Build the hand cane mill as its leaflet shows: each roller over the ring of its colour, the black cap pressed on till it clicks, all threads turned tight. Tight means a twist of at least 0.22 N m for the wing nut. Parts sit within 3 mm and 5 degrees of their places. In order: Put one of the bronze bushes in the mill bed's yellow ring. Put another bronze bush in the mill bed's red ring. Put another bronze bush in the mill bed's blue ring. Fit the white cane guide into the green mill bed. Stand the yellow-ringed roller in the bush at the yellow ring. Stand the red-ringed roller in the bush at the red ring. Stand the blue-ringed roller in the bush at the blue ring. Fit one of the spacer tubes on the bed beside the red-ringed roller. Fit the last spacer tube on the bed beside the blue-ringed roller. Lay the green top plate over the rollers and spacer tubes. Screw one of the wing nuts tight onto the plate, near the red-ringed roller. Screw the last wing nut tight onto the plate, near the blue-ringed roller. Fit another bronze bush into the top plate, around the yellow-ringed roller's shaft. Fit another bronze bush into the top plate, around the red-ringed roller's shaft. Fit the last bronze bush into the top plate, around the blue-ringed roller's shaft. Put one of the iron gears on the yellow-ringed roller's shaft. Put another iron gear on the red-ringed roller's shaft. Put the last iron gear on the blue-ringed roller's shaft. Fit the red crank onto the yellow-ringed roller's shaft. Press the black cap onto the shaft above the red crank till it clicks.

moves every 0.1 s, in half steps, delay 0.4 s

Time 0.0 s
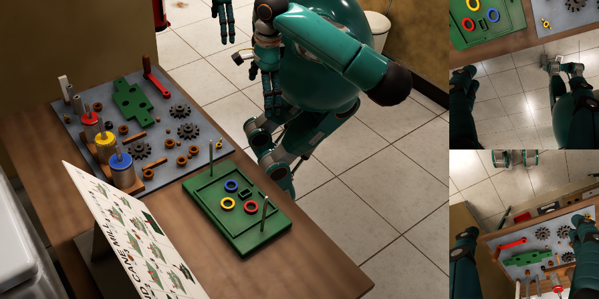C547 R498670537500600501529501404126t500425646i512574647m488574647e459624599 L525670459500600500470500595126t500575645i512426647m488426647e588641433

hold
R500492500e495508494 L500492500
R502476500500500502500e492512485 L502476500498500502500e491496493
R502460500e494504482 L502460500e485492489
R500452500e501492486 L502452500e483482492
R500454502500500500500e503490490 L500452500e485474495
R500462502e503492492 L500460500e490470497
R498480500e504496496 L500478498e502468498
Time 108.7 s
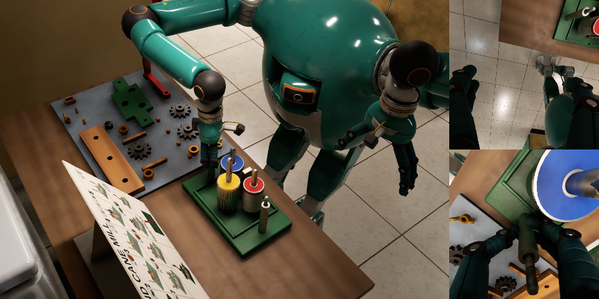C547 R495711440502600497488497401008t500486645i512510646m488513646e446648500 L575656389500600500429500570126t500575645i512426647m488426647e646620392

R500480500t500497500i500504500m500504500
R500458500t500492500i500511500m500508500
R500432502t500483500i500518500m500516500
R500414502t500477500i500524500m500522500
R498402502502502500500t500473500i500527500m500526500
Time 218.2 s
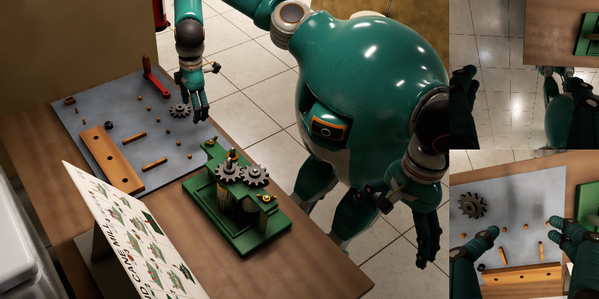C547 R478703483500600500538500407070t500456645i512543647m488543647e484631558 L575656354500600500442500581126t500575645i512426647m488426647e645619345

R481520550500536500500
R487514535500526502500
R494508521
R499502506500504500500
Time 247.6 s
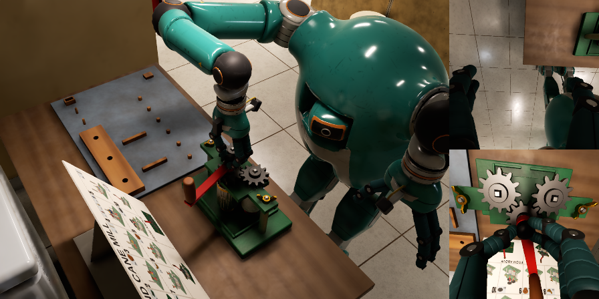C547 R505681414500600498571498430012t500484644i512513646m488514646e469633480 L575656354500600500442500581126t500575645i512426647m488426647e645619345

hold
R500494500t500510496i500493497m500491496
R500492500t500500499i500499500m500499500
Rt500499500i500501500m500501500
R500488500t500498500i500502500m500502500
R500476500t500497500i500503500m500503500
R500466502t500492500i500510499m500510499
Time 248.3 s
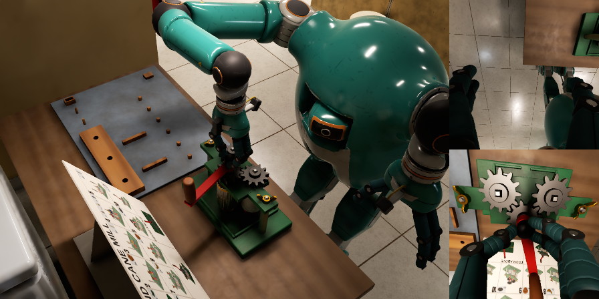C547 R505681414500600498571498430015t500483645i512514646m488515647e470633480 L575656354500600500442500581126t500575645i512426647m488426647e645619345

R503454508t500484501i500518500m500517500
R505446514502500500500t500477501i500524500m500524500e507464507
R510444521t500483500i500519500m500519500
R515448529502500500500
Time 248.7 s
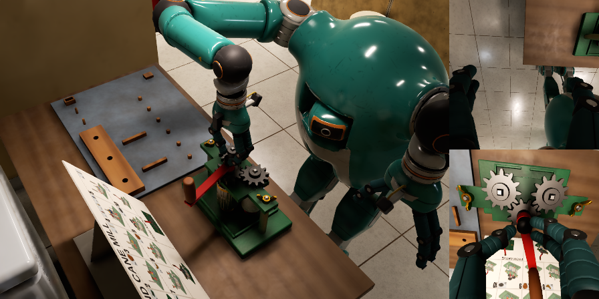C547 R505676414500600497571498430023t500478645i512518647m488519647e470630480 L575656354500600500442500581126t500575645i512426647m488426647e645619345

R515450533e508454523
R515452535502500500500e509450529
R516452539t500499500e509462527
R516454539502500500500i500501500e508468523
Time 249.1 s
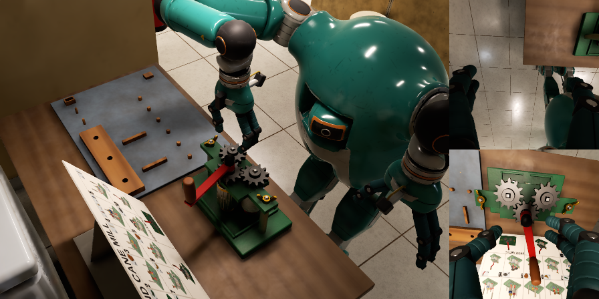C547 R507663418500600498571499430066t500457646i512541647m488541647e471623483 L575656354500600500442500581126t500575645i512426647m488426647e645620345

R511464533e510468523
R508468523502500500500e514460525
R505484514
hold
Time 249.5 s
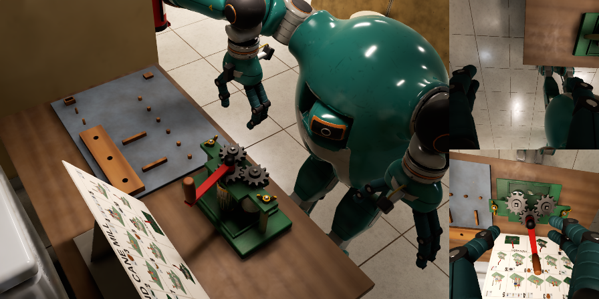C547 R511653427500600499571500430069t500456645i512542646m488542647e473614489 L575657354500600500442500581126t500575645i512426647m488426647e645620345

R500502500
hold
hold
hold
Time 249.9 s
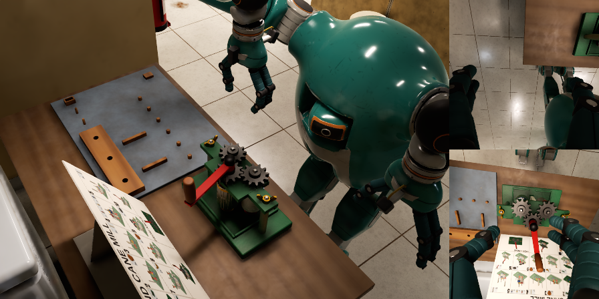C547 R512649430500600500571500429069t500456645i512543646m488542647e475609492 L575656354500600500442500581126t500575645i512426647m488426647e645620345

hold
hold
hold
hold
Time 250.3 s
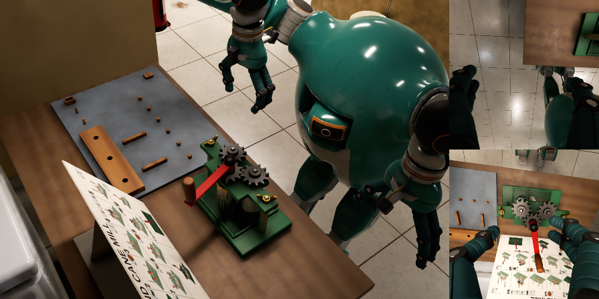C547 R512649430500600500571500429069t500456645i512543646m488542647e475609492 L575656354500600500442500581126t500575645i512426647m488426647e645620345

hold
hold
hold
hold
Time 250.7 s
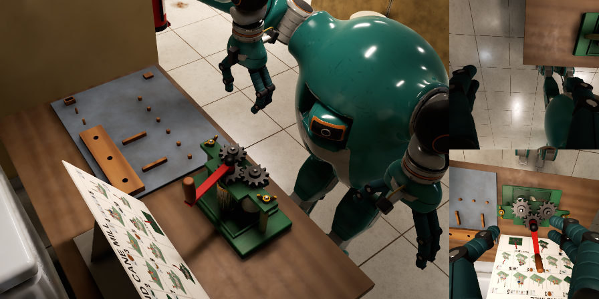C547 R512649430500600500571500429069t500456645i512543646m488542647e475609492 L575656354500600500442500581126t500575645i512426647m488426647e645620345

done
